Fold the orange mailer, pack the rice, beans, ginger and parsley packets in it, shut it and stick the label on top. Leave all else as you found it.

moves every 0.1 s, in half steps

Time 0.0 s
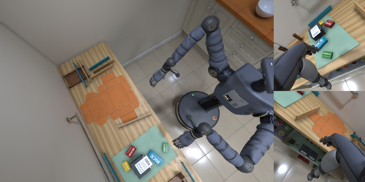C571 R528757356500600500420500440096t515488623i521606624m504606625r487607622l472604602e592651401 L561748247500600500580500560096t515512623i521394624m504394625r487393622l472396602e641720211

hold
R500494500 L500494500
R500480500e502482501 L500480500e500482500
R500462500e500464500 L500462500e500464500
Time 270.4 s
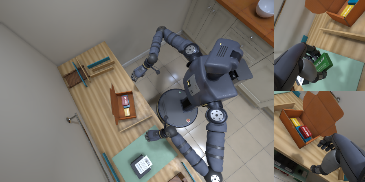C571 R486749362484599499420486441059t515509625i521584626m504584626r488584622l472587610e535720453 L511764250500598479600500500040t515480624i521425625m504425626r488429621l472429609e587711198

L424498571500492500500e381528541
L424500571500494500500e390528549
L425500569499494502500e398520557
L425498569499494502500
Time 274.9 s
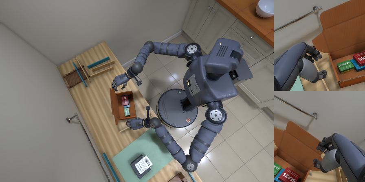C571 R450723328474594476410468472030t515526623i521571625m504572625r488571622l472575610e508722416 L476752276469591528593523528038t515479624i521426625m504425625r487428622l472426609e567724208

R431448438482516505500i500496500m500496500 L536470455529498519500t500497500i500504500
R438454443484514506500t500503500m500499500l500497500 L534472458527498519500t500498500i500504500m500505500e584478463
R461472465489508504500t501512497i500492498m500496499 L522482475517500512500t500497500i500501500m500500499
R487490490t500499500i500499500m500498500 Lt500499500i500501500m500502500
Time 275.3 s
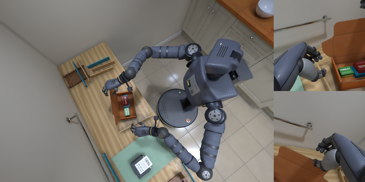C571 R438713316470590469408463483022t515530624i521566625m504569625r488568622l472570610e503717402 L483746268458580543590529533029t515475624i521431625m504431625r487431622l472429609e584721200

Rt500497501i500502501 Lt500499500i500501500m500501500
Lt500495499i500503499m500502500
Lt500499500i501500500m500499500
R501500498t500499500 Lt500496499i500502500m500501500
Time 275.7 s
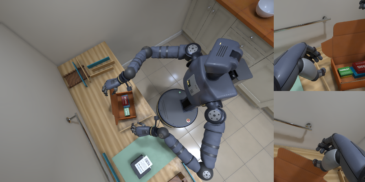C571 R438713317469590468408463484025t515527625i521567626m504567625r488568622l472570610e503717402 L482746268458580543590529533025t516472624i521433625m504432625r487431622l472429609e584721200

L500500496t500501500i500499500m500500501
R500500500 Lt499503501i500499501
hold
L500500500t500502501
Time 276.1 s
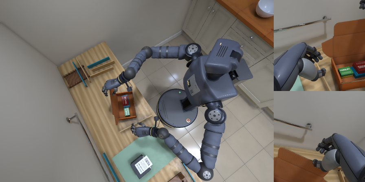C571 R438713317469590468409463484026t515526625i521567626m504567625r488568622l472570610e503717402 L482746268458580543590529533029t515475625i521431626m504432626r487431622l472429609e584721200

Lm500500499
hold
R500514500t500503499i500497499r500497500l500497500
R500540500499500502500t500510498i500494499m500498500
R500560500t500505500i500495500m500495500r500495500l500495500
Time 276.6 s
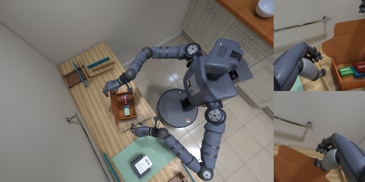C571 R438719316469589468409462484018t515532623i521563625m504566625r488565622l472568610e503720403 L482746268458580543590529533028t515475625i521431626m504432625r487431622l472429609e584721200

R502568501499500502500l500496500
R502552501t500498501m500499500
R500524500t501508498i500495498m500498499r500497500l500497500
Rt500502499i500497499m500499500r500500499l500499500
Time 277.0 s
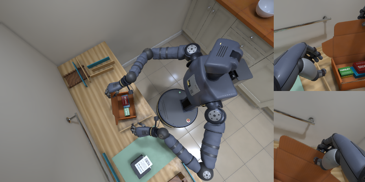C571 R438728316468589468409461484010t516535623i521560625m504563625r488561622l472563610e506726405 L482746268458580543590529533028t515475625i521431626m504432625r487431622l472429609e584721200

Rt500508498i500495499m500497500
Rt501510497i499494499m500497499r500496500l500496500
Rt501515494i499491497m500495498l500495500
Rt501513495i499492497m500496498r500495500
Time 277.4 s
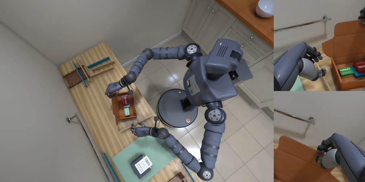C571 R438728316468589468409462484000t516542621i521556624m504558623r488557622l472559610e505726405 L482746268458580543590529533028t515475625i521431626m504432625r487431622l472429609e584721200

Ri500491497m500497499r500497500l500497500
R507500503500500511500m500498500r500498500e503500512
R518502504497500525500i500490496m500498500r500498500e514520526
R526506505494500532500t501511496m500497500r500498500l501497499e522538530
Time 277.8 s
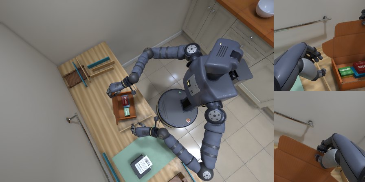C571 R440728317457584467414451485000t516543621i521556624m504556623r488555622l472557610e507728407 L482746268458580543590529533028t515475625i521431626m504432625r487431622l472429609e584720200

R530508507493500536500i499489496e526546529
R528512506494500537500t501512495r500498500e530548527
R524516504494500537500i499488496e532548521
R523520504493500536500m500497499
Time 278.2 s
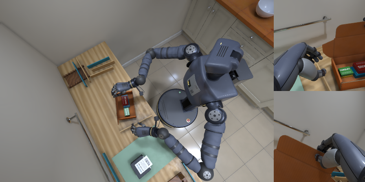C571 R445729318436567462431428488000t516543621i521557625m504556624r487554622l472557610e513738413 L482746268458580543590529533028t515475625i521431626m504432625r487431622l472429609e584720200

R523526504493500534500t500512496r500496498
R521532503495502535500
R518540504495502535500
R514546502493502534500e546558501
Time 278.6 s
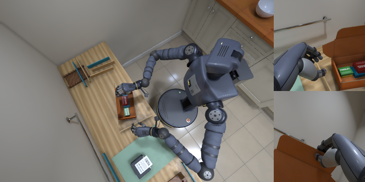C571 R450731319421545460454412491000t516544621i521557625m504556624r487554622l472558610e522749416 L483746268458580543590530533028t515475625i521431626m504432625r487431622l472429609e584720200

R508552501493502534500t499510496i499486494m501496498e546554496
R502556501493502534500t501511495i499488495m501497498l500497499e544550489
R497556501493502534500
R497550501493502534500t501513495i499491497m500497499l500499500
